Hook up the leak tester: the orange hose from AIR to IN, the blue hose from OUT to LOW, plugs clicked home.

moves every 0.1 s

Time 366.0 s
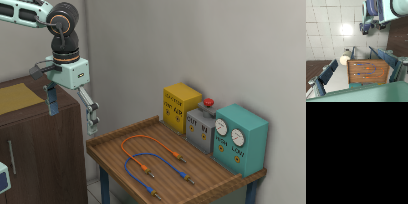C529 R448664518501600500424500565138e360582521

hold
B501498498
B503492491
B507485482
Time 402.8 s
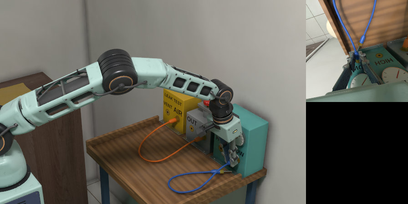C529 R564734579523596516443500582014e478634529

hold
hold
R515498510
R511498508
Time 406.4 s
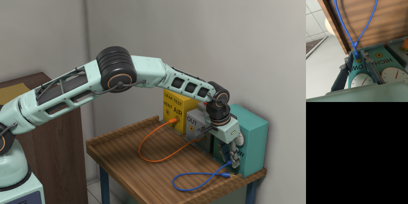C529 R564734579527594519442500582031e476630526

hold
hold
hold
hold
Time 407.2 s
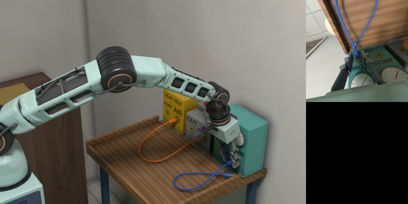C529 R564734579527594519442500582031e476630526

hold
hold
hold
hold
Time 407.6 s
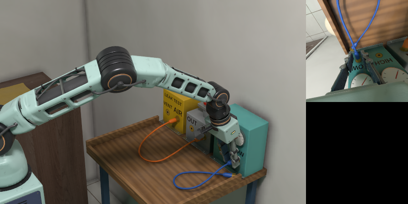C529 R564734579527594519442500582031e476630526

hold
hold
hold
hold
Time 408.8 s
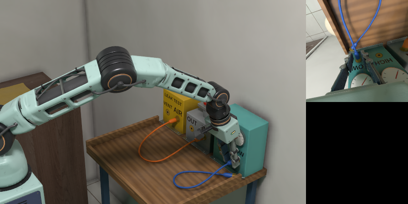C529 R564734579527594519442500582031e476630526

hold
hold
hold
hold
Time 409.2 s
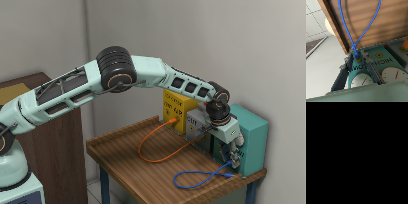C529 R564734579527594519442500582031e476630526

hold
hold
hold
hold
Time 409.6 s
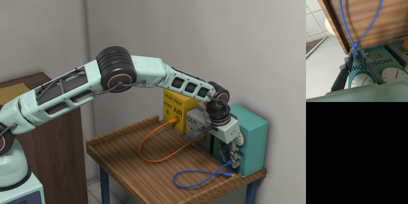C529 R564734579527594519442500582031e476630526

hold
hold
hold
hold
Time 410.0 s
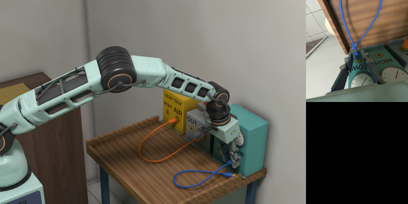C529 R564734579527594519442500582031e476630526

hold
hold
hold
R499493500
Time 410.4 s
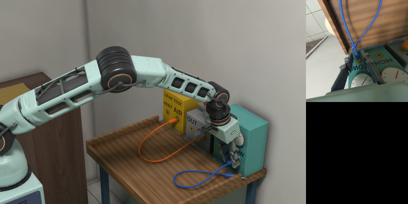C529 R564734579527594519442500582031e476630525

R497485499500501500500
R494478499500505500500
R491475501500509500500
R488474503500514500500
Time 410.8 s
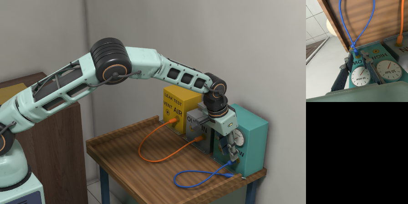C529 R562725579529594517448500585031e472623526

R485476503500517500500
R481482505500518500500
R479490507500519500500
R480504507499519500500
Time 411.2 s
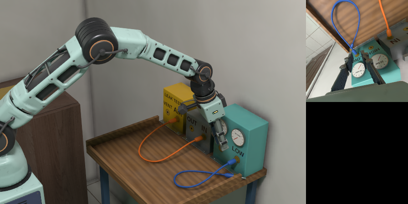C529 R554717581533594510473499596031e463613534

R484518505499519500500
R490526502500518500500
R494528500500518500500
R498528499500519500500
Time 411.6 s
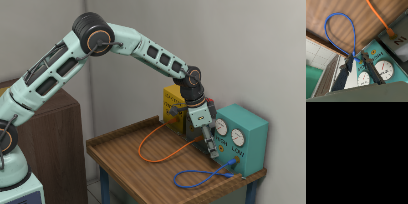C529 R549726582534594501498500600031e461614545

R500528499500519499500
R501529498500518499500
R501528498500515500500
R502523498500509500500
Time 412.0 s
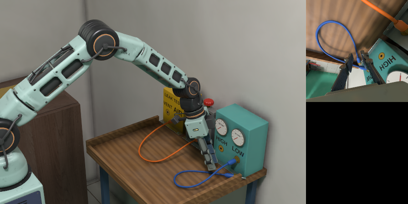C529 R549740581533594491527499596030e463622554

R501519498
R501512499
R501507500
hold
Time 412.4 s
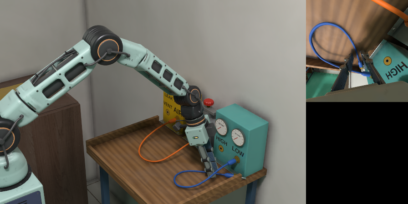C529 R550746581533594490530499595030e465626556

R500501500
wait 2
R500501500500500500490
R500501500500500500490
R500501500500500500490
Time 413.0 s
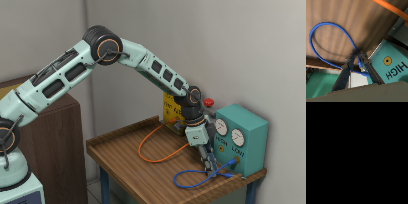C529 R550746581533594490530499595020e465626556

R500501500500500500484
hold
hold
hold
hold
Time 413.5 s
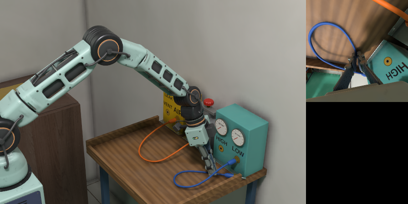C529 R549746581533594490530499595006e465626556

R498499501
R494499502
R490498503500499500500
R487499503500497500500e495492499
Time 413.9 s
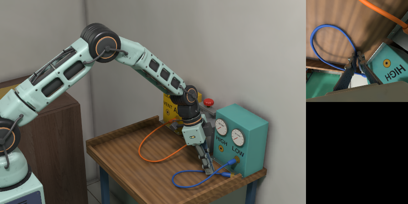C529 R546745582533594491529499596006e464624557

R486500502500493500500e495490495
R486500502500487500500e496488492
R486499502500483500500e497488488
R486500502500482500500
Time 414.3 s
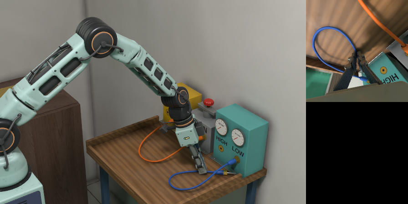C529 R540746583535594498509499600006e462619554

R485500502500481500500
R485499502500481501500
R484500502500482501500
R484500502500483500500
